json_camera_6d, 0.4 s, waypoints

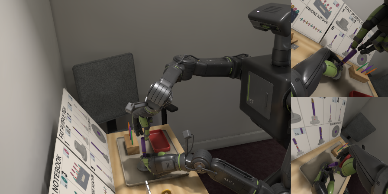R -11 140 1092, 7 92 40, -53 -30 79, 27, tips 15 26 125, 23 68 126, 6 67 125, -10 40 66, -21 39 60. L 4 227 1131, -51 -4 86, 83 -27 48, 0, tips 15 -42 122, 15 -63 125, 7 -45 63, -10 -43 56, -22 -42 51. Base. Camera 723, -7 -91 -41
{"right": {"position": [-0.011, 0.140, 1.092], "rotation": [-0.843, 0.266, -0.468, -0.534, -0.303, 0.790], "gripper": 0.027, "thumb": [0.015, 0.026, 0.125], "index": [0.023, 0.068, 0.126], "middle": [0.006, 0.067, 0.125], "ring": [-0.010, 0.040, 0.066], "little": [-0.021, 0.039, 0.060]}, "left": {"position": [0.004, 0.227, 1.131], "rotation": [-0.210, -0.963, -0.171, 0.834, -0.268, 0.482], "gripper": 0.000, "thumb": [0.015, -0.042, 0.122], "index": [0.015, -0.063, 0.125], "middle": [0.007, -0.045, 0.063], "ring": [-0.010, -0.043, 0.056], "little": [-0.022, -0.042, 0.051]}, "base": [0.000, 0.000, 0.000]}

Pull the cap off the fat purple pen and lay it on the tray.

{"right": {"position": [-0.007, 0.201, 1.117], "rotation": [-0.843, 0.265, -0.469, -0.534, -0.302, 0.790], "gripper": 0.027, "thumb": [0.015, 0.026, 0.125], "index": [0.023, 0.067, 0.126], "middle": [0.006, 0.068, 0.126], "ring": [-0.010, 0.040, 0.066], "little": [-0.021, 0.039, 0.060]}, "left": {"position": [0.004, 0.228, 1.131], "rotation": [-0.211, -0.962, -0.172, 0.834, -0.268, 0.482], "gripper": 0.000, "thumb": [0.021, -0.079, 0.099], "index": [0.027, -0.012, 0.090], "middle": [0.007, -0.045, 0.063], "ring": [-0.011, -0.043, 0.056], "little": [-0.021, -0.042, 0.051]}, "base": [0.000, 0.000, 0.000]}
